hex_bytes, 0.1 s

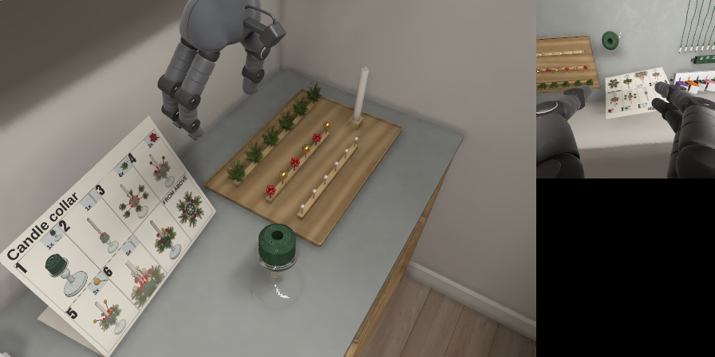R -72 386 511, -13 99 4, -65 -5 -76, 103, tips 0 -68 177, 15 58 178, -15 58 178. Base. Camera 898, 0 73 68, 100 0 0

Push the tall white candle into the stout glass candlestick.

7E06E48AF8187988A07108008298018007D48018007D4801800800800
